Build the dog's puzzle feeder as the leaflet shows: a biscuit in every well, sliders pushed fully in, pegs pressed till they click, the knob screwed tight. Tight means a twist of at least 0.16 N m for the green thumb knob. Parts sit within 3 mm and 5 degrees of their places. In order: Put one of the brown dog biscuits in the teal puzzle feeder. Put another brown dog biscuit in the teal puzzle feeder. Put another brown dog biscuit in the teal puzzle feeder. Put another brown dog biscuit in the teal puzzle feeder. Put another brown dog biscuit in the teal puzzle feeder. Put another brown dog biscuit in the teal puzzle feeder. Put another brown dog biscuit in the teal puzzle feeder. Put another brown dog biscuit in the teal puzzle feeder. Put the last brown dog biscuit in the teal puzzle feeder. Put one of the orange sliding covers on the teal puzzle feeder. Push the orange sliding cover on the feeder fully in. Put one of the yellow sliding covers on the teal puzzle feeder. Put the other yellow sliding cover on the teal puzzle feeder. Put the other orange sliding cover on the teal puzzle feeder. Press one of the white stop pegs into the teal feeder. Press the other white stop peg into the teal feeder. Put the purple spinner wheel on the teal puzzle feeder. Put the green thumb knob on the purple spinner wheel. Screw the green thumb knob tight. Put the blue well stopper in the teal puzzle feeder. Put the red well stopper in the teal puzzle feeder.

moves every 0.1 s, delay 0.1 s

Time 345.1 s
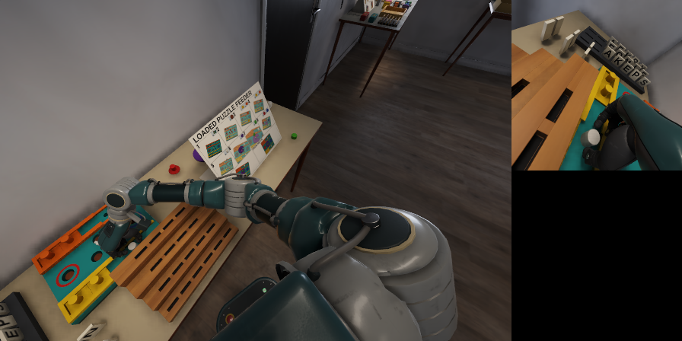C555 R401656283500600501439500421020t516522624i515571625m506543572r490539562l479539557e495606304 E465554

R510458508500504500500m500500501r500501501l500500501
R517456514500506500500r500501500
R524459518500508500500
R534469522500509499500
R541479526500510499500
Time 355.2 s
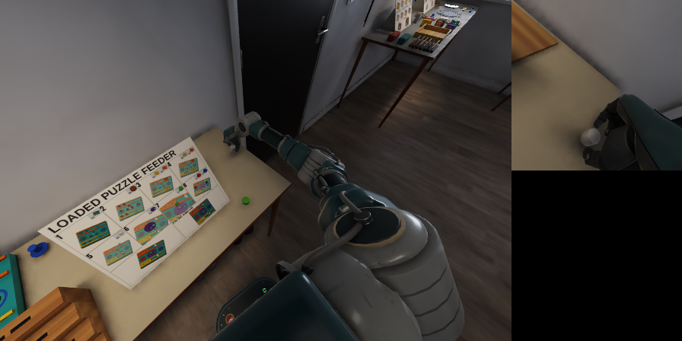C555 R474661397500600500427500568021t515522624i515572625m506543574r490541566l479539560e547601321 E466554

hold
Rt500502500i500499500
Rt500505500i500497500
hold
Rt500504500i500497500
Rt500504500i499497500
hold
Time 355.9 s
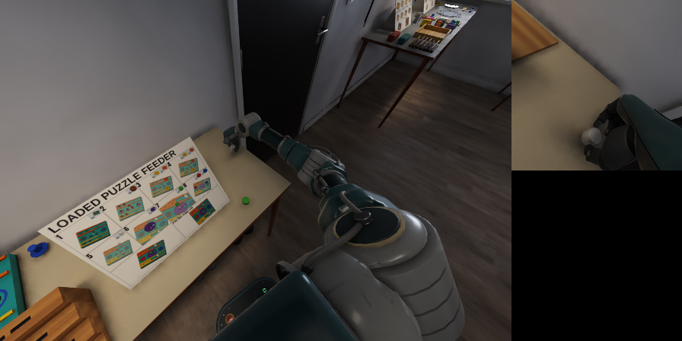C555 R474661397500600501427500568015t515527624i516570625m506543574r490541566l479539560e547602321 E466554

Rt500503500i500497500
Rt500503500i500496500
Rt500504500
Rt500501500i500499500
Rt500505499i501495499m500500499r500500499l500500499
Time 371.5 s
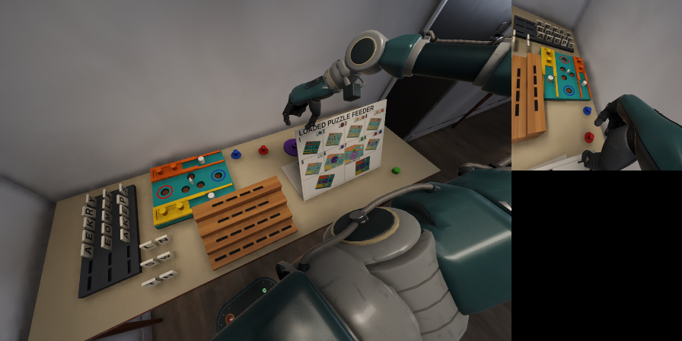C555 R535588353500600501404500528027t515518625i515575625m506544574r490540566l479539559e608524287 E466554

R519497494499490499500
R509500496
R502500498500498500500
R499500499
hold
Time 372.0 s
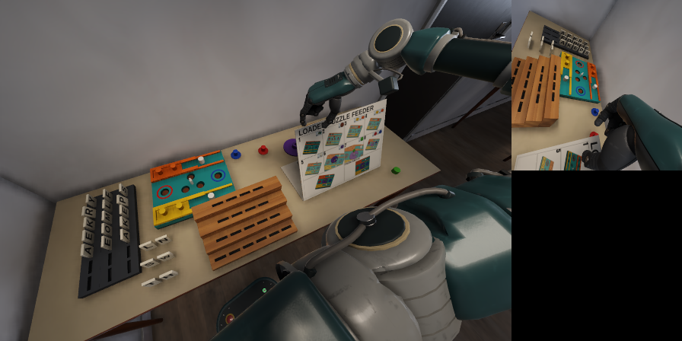C555 R544586351500600500401500513027t515518625i515575625m506544574r490540566l479539559e610525283 E466554

hold
hold
B499499501
B497496504
B494493508
B491488513
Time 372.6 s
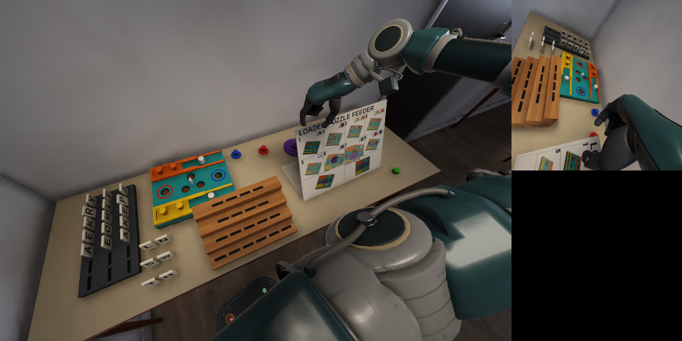C555 R544586351500600500401500512027t515518625i515575625m506544574r490540566l479539559e611525283 E466554

B488484518
B485480522
B482477526
B480473530
B478470533
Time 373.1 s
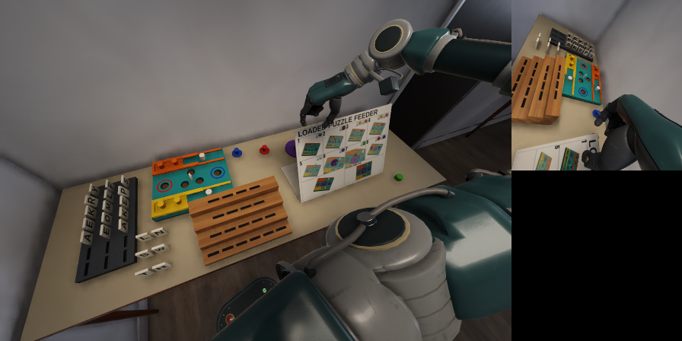C555 R544586351500600500401500513027t515518625i515575625m506544574r490540566l479539559e612525284 E466554

B476466536
B473463540
B471460544
B470458546
B469456548
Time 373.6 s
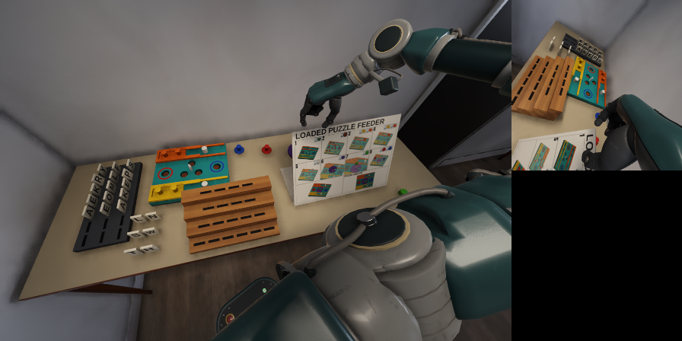C555 R544586351500600500401500512027t515518625i515575625m506544574r490540566l479539559e612525284 E466554

B467455550
B466453552
B465451553
B465450554
B465450555
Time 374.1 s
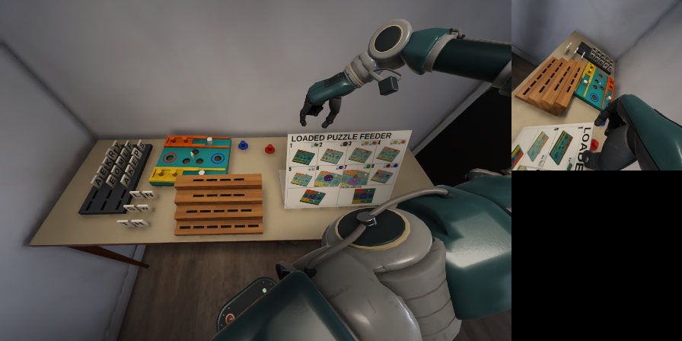C555 R544586351500600500401500512027t515518625i515575625m506544574r490540566l479539559e610525283 E466554

B464449555
B464449555
B465450554
B466451553
B466452552
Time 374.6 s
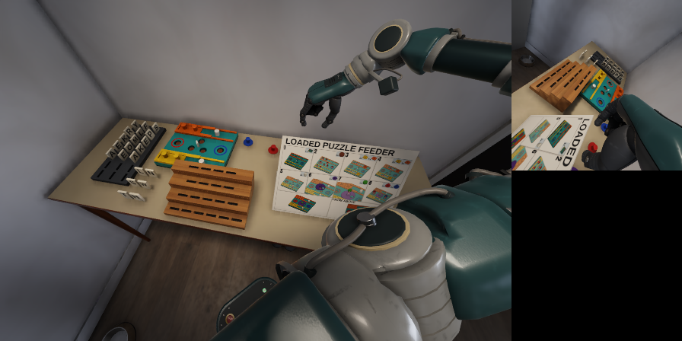C555 R544586351500600500401500512027t515518625i515575625m506544574r490540566l479539559e610525283 E465554

B467454551
B468456549
B469458546
B471460544
B473462541
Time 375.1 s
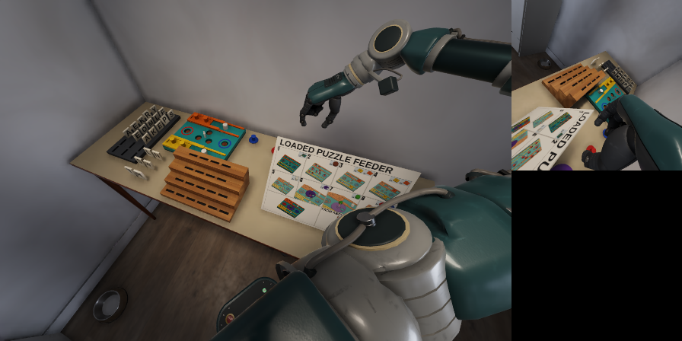C555 R544586351500600500401500512027t515518625i515575625m506544574r490540566l479539559e610525283 E465554

B475465538
B477469534
B479473531
B482476527
B485479523
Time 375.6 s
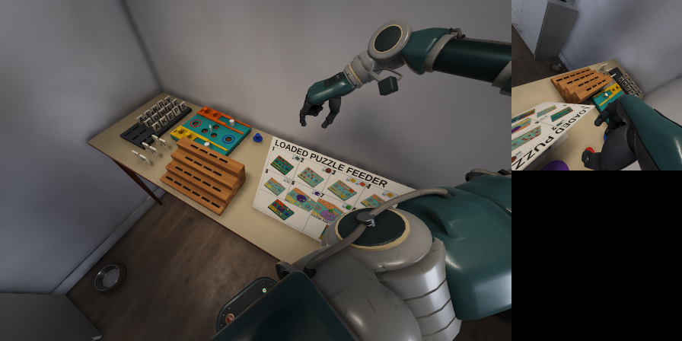C555 R544586351500600500401500512027t515518625i515575625m506544574r490540566l479539559e611525284 E465554

B487483518
B490488514
B493492510
B496495506
hold
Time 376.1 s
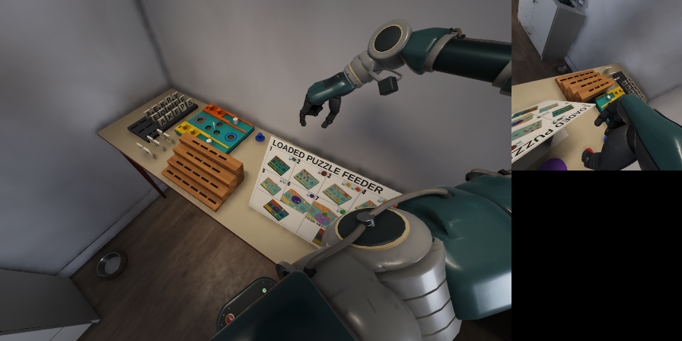C555 R543586351500600500401500512027t515518625i515575625m506544574r490540566l479539559e610525283 E465554

hold
hold
hold
hold
R502503506
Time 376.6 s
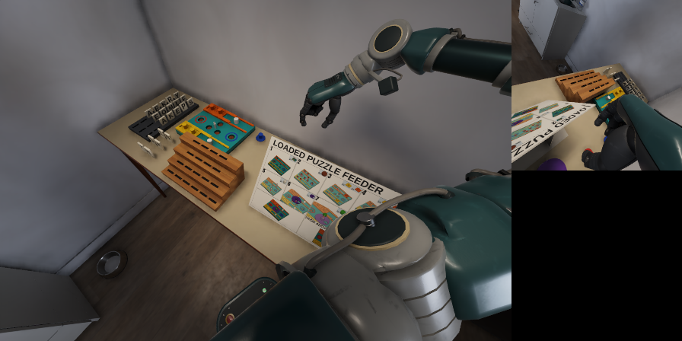C555 R544586351500600500401500512027t515518625i515575625m506544574r490540566l479539559e610525283 E466554

R504506514
R504509526
R504512533
R505523530
R508535522
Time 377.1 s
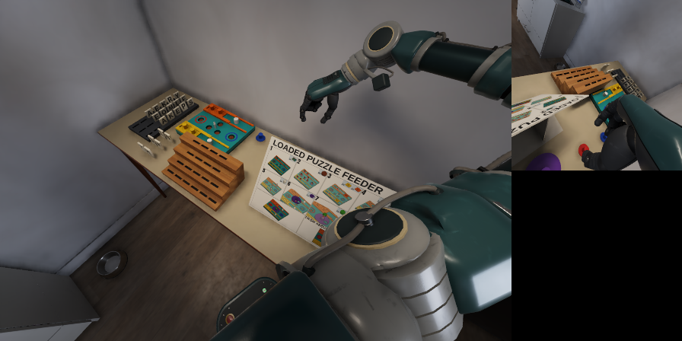C555 R546590362500600500401500512027t515518625i515575625m506544574r490540566l479539559e609532291 E466554

R510544511
R512549501
R512552495
R512552493
R512551493
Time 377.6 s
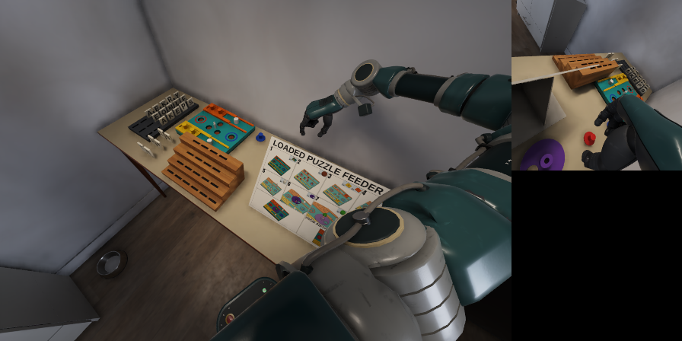C555 R551614367500600500401500512027t515518625i515575625m506544574r490540566l479539559e607539297 E466554

R511551492
R510549492
R508544493
R505533496
R502521497
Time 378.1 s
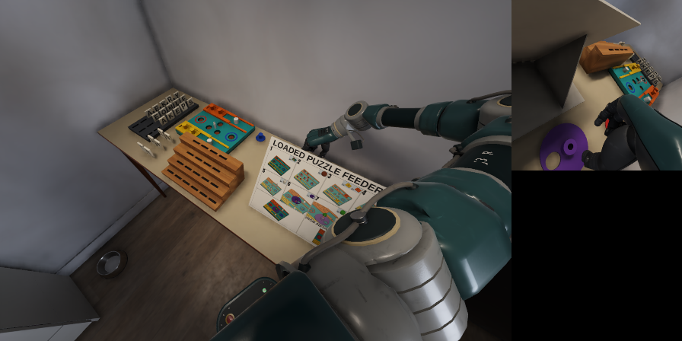C555 R557642364499600500401500513027t515518625i515575625m506544574r490540566l479539559e604546302 E466554

R500510498
hold
hold
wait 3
R499498499
hold
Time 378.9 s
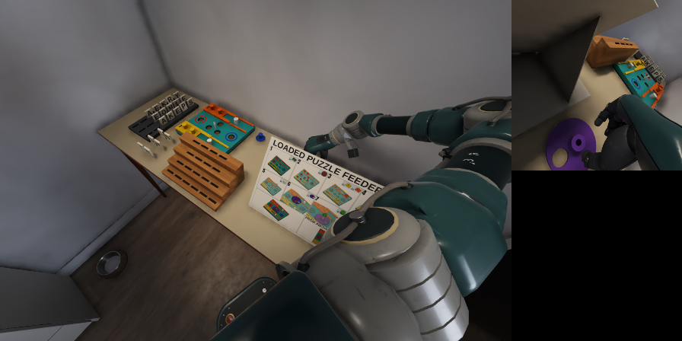C555 R558648364500600500401500513027t515518625i515575625m506544574r490540566l479539559e604549303 E466554

hold
hold
R499506499500500499500
R499515500
R499523500
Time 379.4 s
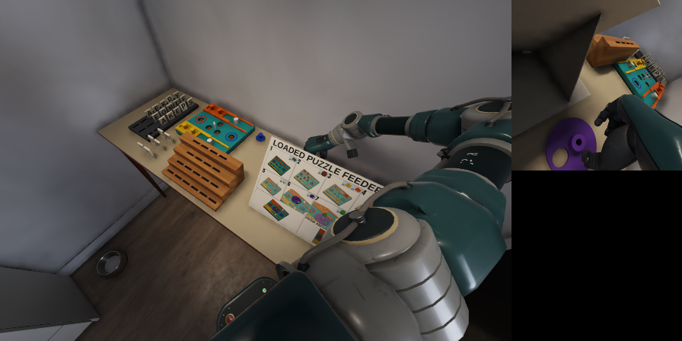C555 R558649364500600500401500512027t515518625i515575625m506544574r490540566l479539559e603550304 E466554

R499526500
R499523500
R499518499
R499515499
R500512498
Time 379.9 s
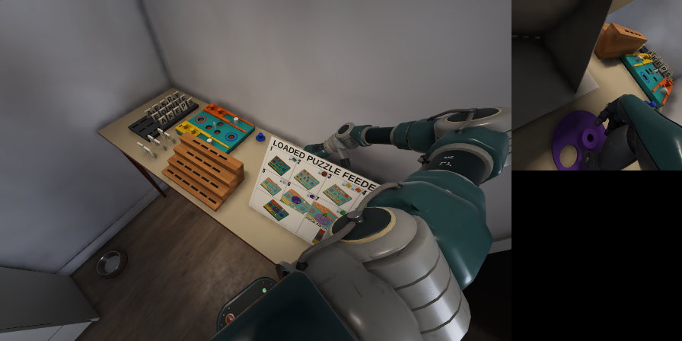C555 R557662364500600500401500512027t515518625i515575625m506544574r490540566l479539559e600557307 E466554

R500506499
R500501499
hold
Rt500504500i500498500
Rt500506500i500496500
Rt500506500i500496500
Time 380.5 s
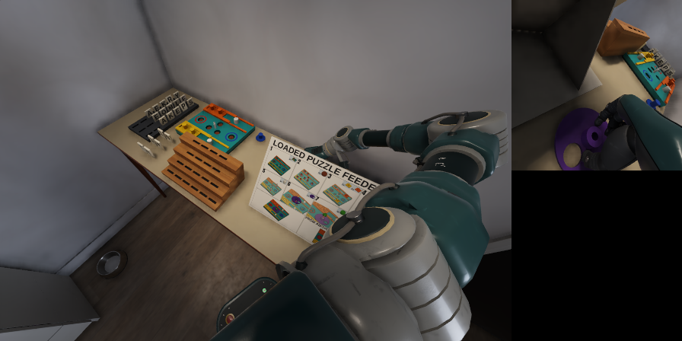C555 R557664364500600500401500513026t515519625i515575625m506544574r490540566l479539559e599560308 E466554

Rt500505500i500496500
Rt500505500i500496500
Rt500505500i500496500
Rt500505500i500496500
Rt500501500i500499500
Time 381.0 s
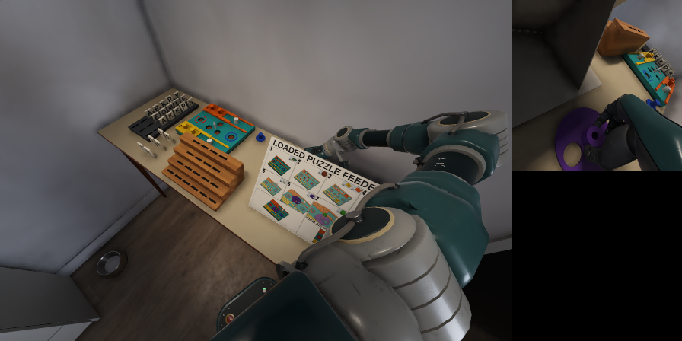C555 R557664364500600500401500513015t515527625i515569625m506544574r490540566l479539559e599560308 E466554

Rt500505498i500495499m500500499r500500499
Rt501510497i501491498m500500497r500500497l500500498
Rt501512497i501489497l501500497
Rm500500497r500500497
Ri502489497m500500497r500500497l501501497
Rm500500497r500500497
Rm500500497r500500497l500500498
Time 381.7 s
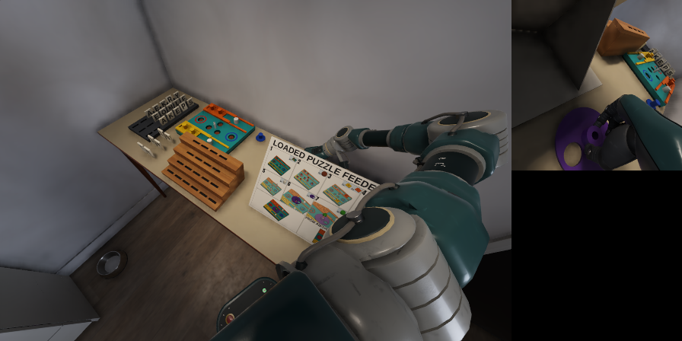C555 R557664364500600500401500513013t515528624i516568625m506544570r490540561l479540555e599560308 E466554

R499498499i501489498m500500497r500501497l500500498
R498492500
R494484503m500500497r500501498l500501498
R484479510
R473476518500500501500
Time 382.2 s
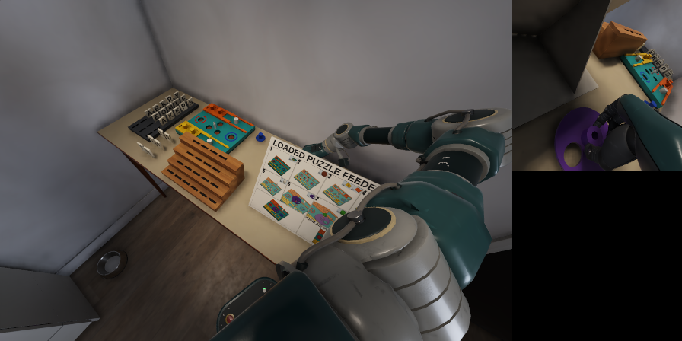C555 R556660366501600500401501513013t515528624i516568626m506544565r490541558l479540552e600558308 E466554

R467473524500499501500i501489497m500501498r499501499l500501499
R467470526500498500500
R465467522500498500500
R464465517501497500500r500502499
R463464514
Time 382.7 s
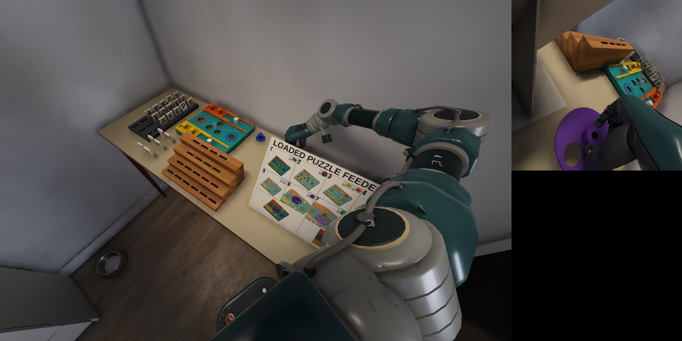C555 R538645378500600500400500510013t515528624i515568625m506545563r490542556l478541551e595562312 E466554

R463464511500499500500
R464465510
R468468508500499500500
R476476505
R484484502
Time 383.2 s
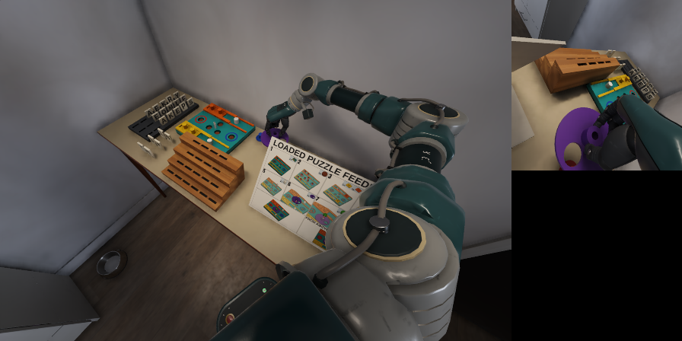C555 R521628384500600500400500507013t515528624i515568625m506545563r490543556l478541551e588563318 E465554

R492492500500500501500
hold
hold
hold
hold
B502501499
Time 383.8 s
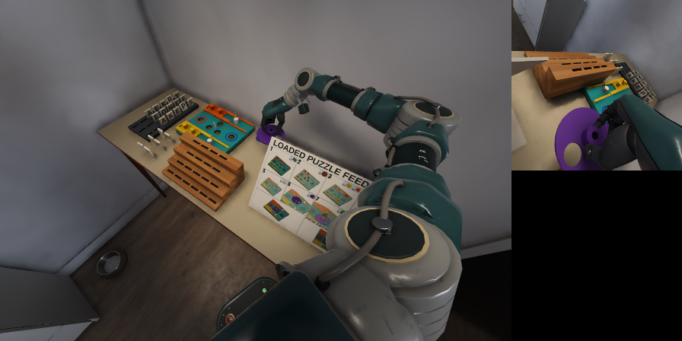C555 R517624386500600500400500507013t515528624i515568625m506545563r490543556l478541551e586563320 E466554

B506505497
B513510493
B520515489
B527520486
B533524483
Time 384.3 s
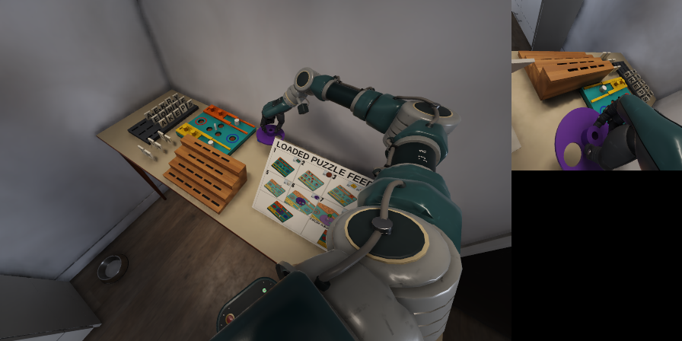C555 R516624386499600500400499507013t515528624i515568625m506545563r490543556l478541551e587564320 E465554

B539528480
B544532477
B548535475
B551536473
R500499498 B553538472
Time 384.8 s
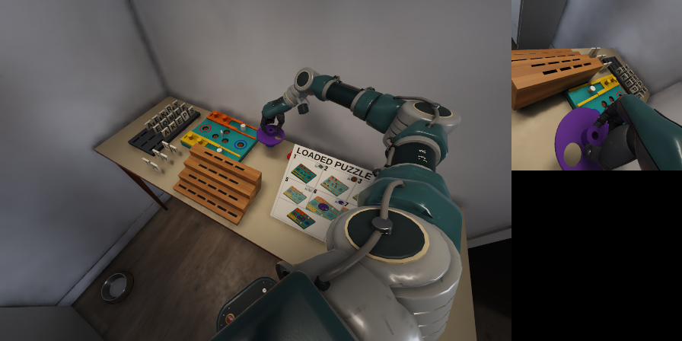C555 R517624386500600500400500507013t515528624i515568625m506545563r490543556l478541551e588564320 E465554

B555539471
B556540470
B557540470
B555540471
B553538473
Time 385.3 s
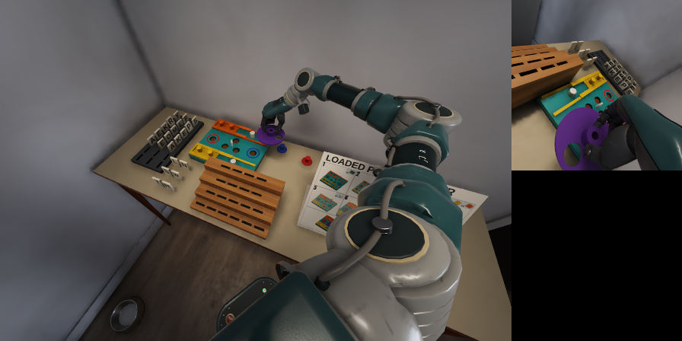C555 R517624386500600500400500507013t515528624i515568625m506545563r490543556l478541551e589563320 E465554

B550536474
B547533475
B543531477
B538527480
B532523483
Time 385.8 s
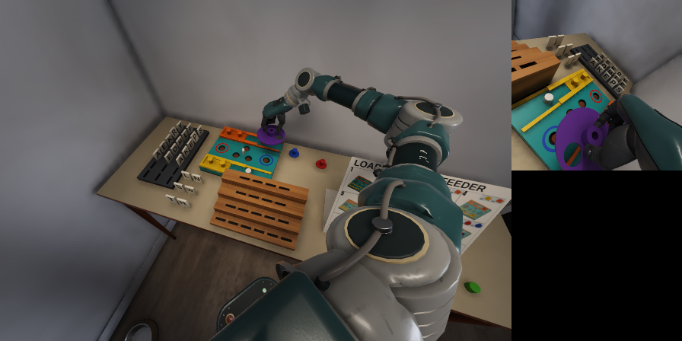C555 R517624385500600500400500507013t515528624i515568625m506545563r490543556l478541551e589563319 E466554

B525519486
B519515490
B512509493
B506504497
hold
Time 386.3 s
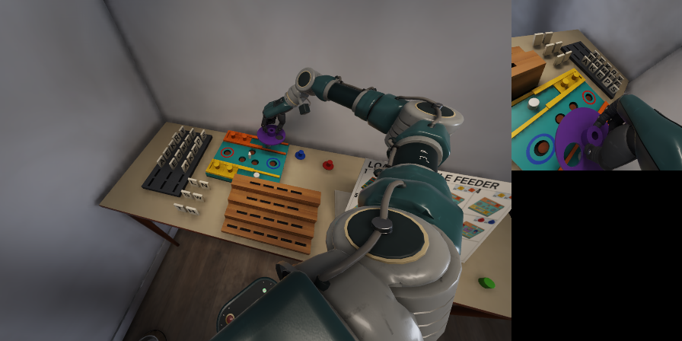C555 R518624385500600500400500507013t515528624i515568625m506545563r490543556l478541551e588563319 E466554

hold
hold
hold
R493503498500498500500
R488507497500496499500
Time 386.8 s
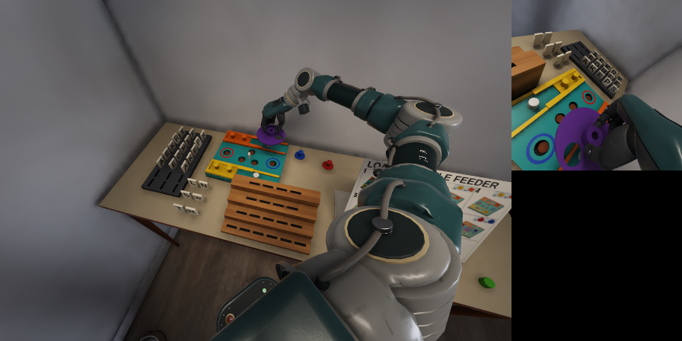C555 R517624385500600500400500507013t515528624i515568625m506545563r490543556l478541551e586563320 E465554

R480513496500492499500
R472518495500490500500
R467524494500490500500
R466527494500492500500
R469524494500494500500
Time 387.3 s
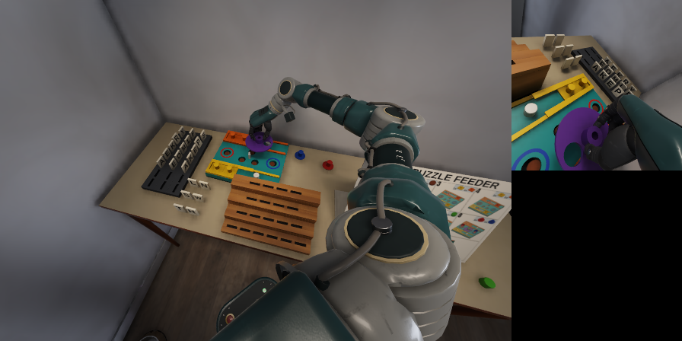C555 R503634384500600500400500491013t515528624i515568625m506545563r490543556l478541551e577570325 E466554

R474518494501496500500
R483514495501498500500
R492511496
R498506498
hold
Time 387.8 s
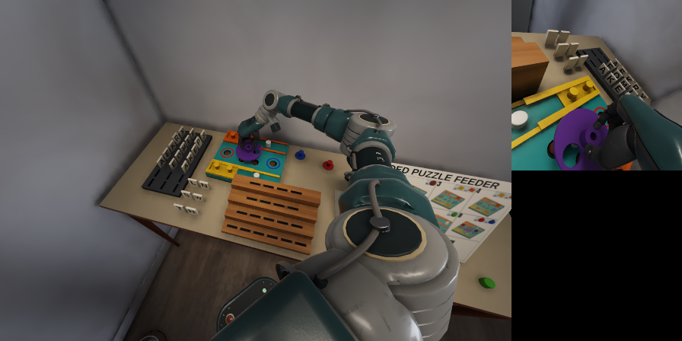C555 R494644382500600500401500486013t515528624i515568625m506545563r490543556l478541551e568576327 E466554

R499499499
hold
hold
R501501498500501500500
R502503498500502500500
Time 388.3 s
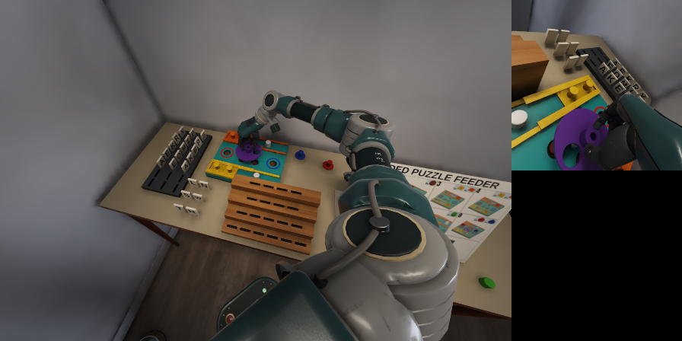C555 R494644382500600500401500486013t515528624i515568625m506545563r490543556l478541551e568577327 E466554

R502504498500502500500
R501504498
R500504498
R499504499
R499504499
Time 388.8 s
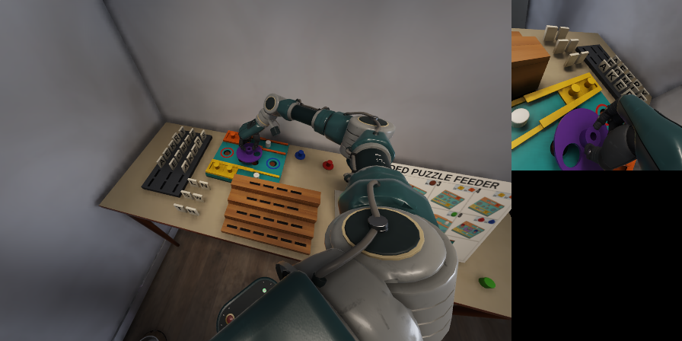C555 R494646382500600500401500488013t515528624i515568625m506545563r490543556l478541551e568577327 E466554

R500504498
R500504498
R500504499
R500504499
R500504498e498499501
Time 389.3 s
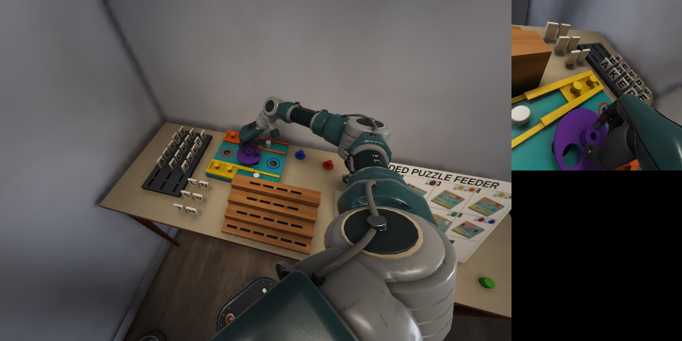C555 R494649382500600500401500488013t515528624i515568625m506545563r490543556l478541551e567579327 E466554

R500505498
R500504499
R499504498
R499504499
R500504499
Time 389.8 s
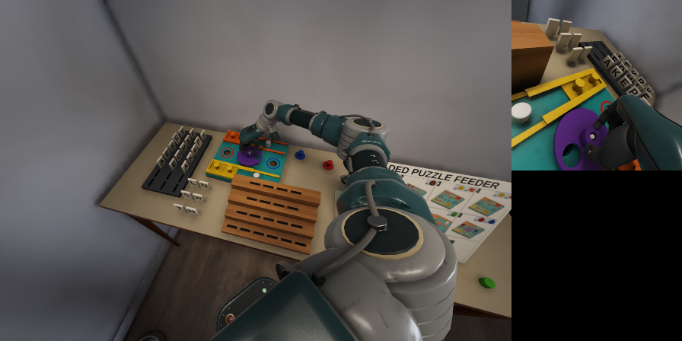C555 R494653382500600500401500488013t515528624i515568625m506545563r490543556l478541551e567579327 E466554

R500504498
R499504498
R499505498
R500504499
R500503499
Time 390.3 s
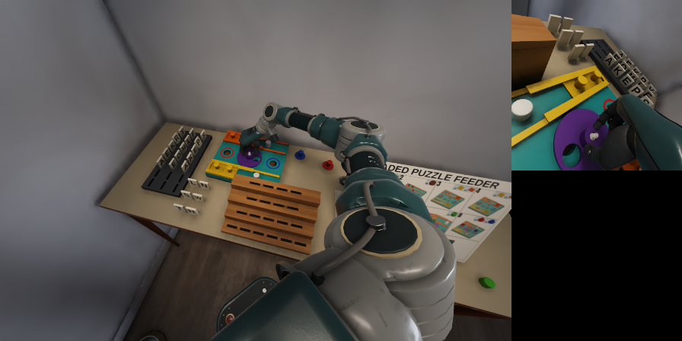C555 R494655382500600500401500488013t515528625i515567625m506545563r490543556l478541551e565581327 E466554

R500499498
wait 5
R500499499
Rt500509498i501492498
Rt500503499i500497499
Rt500499500i500501500
Rt500499500i500501500
Rt500498500i500502500
Rt500498500i500502500
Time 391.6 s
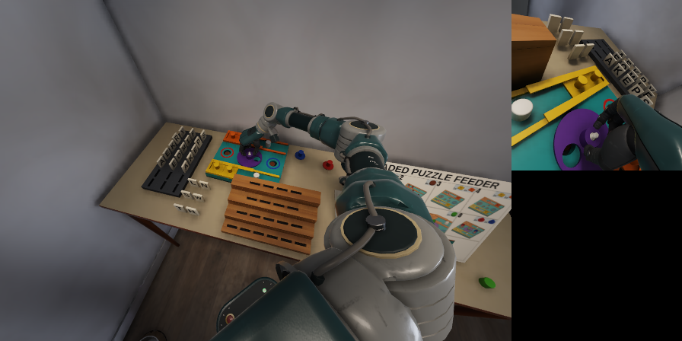C555 R494655382500600500401500488017t515526625i515569625m506545563r490543556l478541551e565581327 E466554

Rt500493500i500505500m500499502r500499501l500499501
Rm500499505r500499502l500499504
Rt500496500m500498507r500498506l500499503
Rm500499507r500499504l501499506
R500498498m500500506r500499506l501499504
R500492498r500499505l501499504
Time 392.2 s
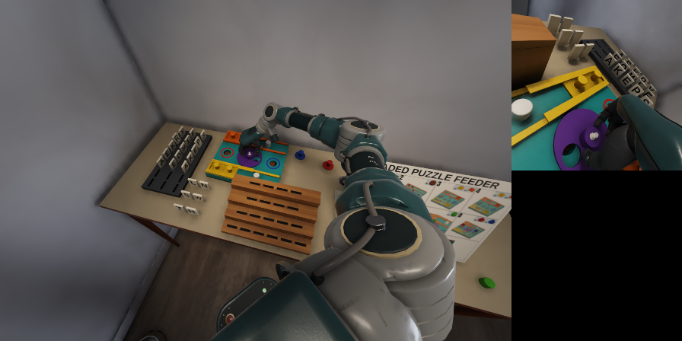C555 R494655382500600500401500488024t515519625i515574625m506543569r490541560l478540554e565581327 E466554

R500483499r500499503l500500502
R500472499500505500500m500500501r500500502
R500464499500510500500
R501458500501513500500
R501455500500515500500
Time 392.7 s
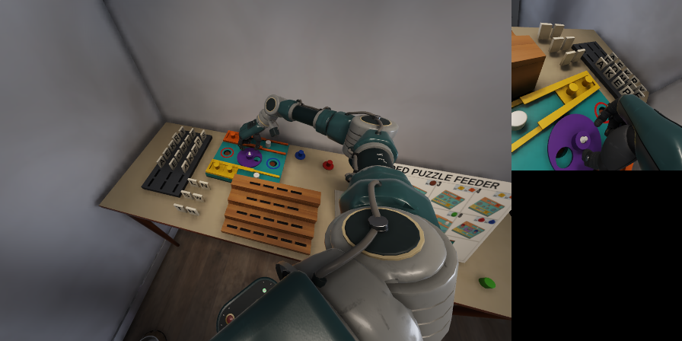C555 R495647382500600500400500493025t515519625i515574625m506543574r490540565l478539559e571576326 E466554

R501452500500516500500
R501451500500514500500e514479497
R501449500500508500500e509480499
R500448499e504482501
R500448499
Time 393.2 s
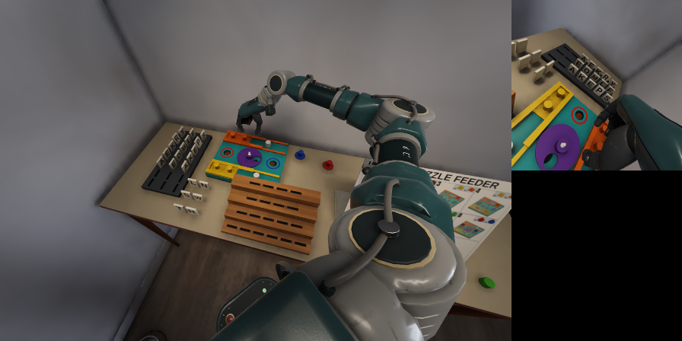C555 R495619383500600500402500520024t515519625i515574625m506543574r490540566l478539559e579564325 E466554

R500448499500500500500
R501451500
R501456500
R500467499
R500478499500501500500
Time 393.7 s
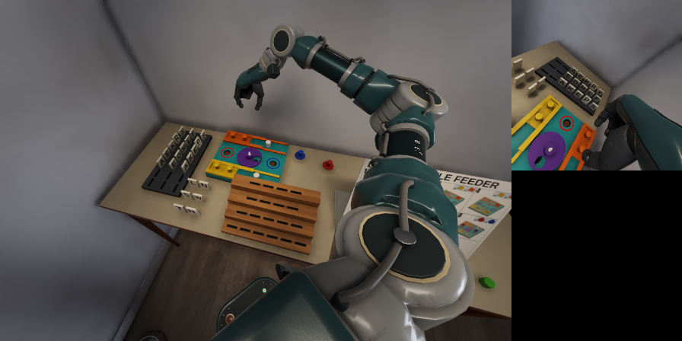C555 R496593384501600501402500520024t515519625i515574625m506543574r490540566l478539559e579558326 E466554

R500489498
hold
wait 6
Rt500499500i500502501m500500501
Rt500493501i501509502m499501512
Rt500482501i504519501m498511532
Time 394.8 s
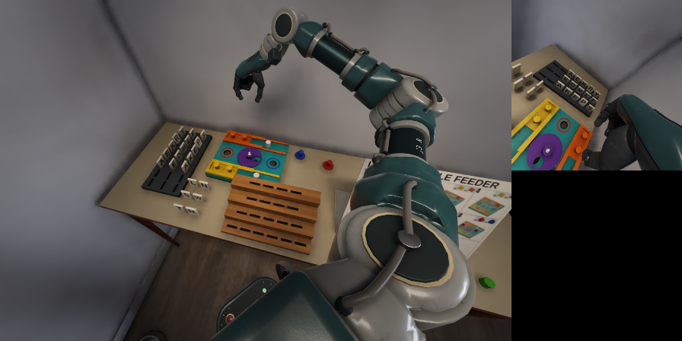C555 R496587384501600501402500521025t515519625i515575625m506543574r490540566l478539559e578556327 E466554

Rt500474499i507525499m499539546
Rt500476497i506519498m501559536
Ri505512497m502544517
Rm501525502
Rm500511500
